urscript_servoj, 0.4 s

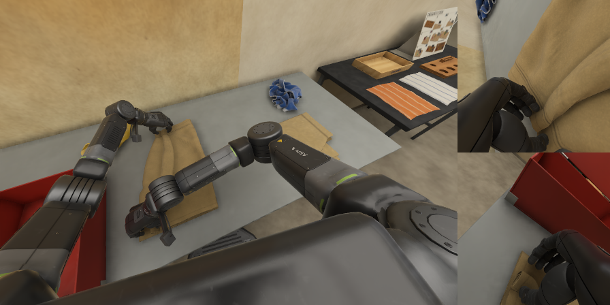R joints 65 -2 -102 100 -126 44 -167, 213 219 26, -1 8 -100, -13 99 8, 35, tips 15 22 124, 21 72 125, 4 71 125, -13 72 122, -28 74 109. L joints 55 18 -36 51 62 -64 -76, 648 171 28, 32 14 -94, -20 98 8, 35, tips 15 -22 124, 21 -72 125, 4 -72 125, -12 -72 121, -28 -74 110. Torso joints 315. Base. Head -14 54. Camera 75 -16 595, 54 -14 -83, -25 -97 1
servoj([1.1416, -0.0349, -1.7766, 1.7520, -2.2003, 0.7696, -2.9211]) # right
rq_move(163) # right
set_thumb([0.015, 0.022, 0.124]) # right
set_index([0.021, 0.072, 0.125]) # right
set_middle([0.004, 0.071, 0.125]) # right
set_ring([-0.013, 0.072, 0.122]) # right
set_little([-0.028, 0.074, 0.109]) # right
servoj([0.9555, 0.3066, -0.6279, 0.8973, 1.0813, -1.1253, -1.3273]) # left
rq_move(162) # left
set_thumb([0.015, -0.022, 0.124]) # left
set_index([0.021, -0.072, 0.125]) # left
set_middle([0.004, -0.072, 0.125]) # left
set_ring([-0.012, -0.072, 0.121]) # left
set_little([-0.028, -0.074, 0.110]) # left
set_torso([0.315])
set_base([0.000, 0.000, 0.0000])
set_head([-0.2490, 0.9501])

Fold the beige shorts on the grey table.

servoj([1.1055, -0.0592, -1.7486, 1.7215, -2.2051, 0.7978, -2.9499]) # right
set_middle([0.003, 0.072, 0.125]) # right
servoj([0.9453, 0.3327, -0.6215, 0.9154, 1.0890, -1.1344, -1.3387]) # left
rq_move(163) # left
set_thumb([0.015, -0.021, 0.124]) # left
set_index([0.021, -0.071, 0.125]) # left
set_base([0.000, 0.000, 0.0002])
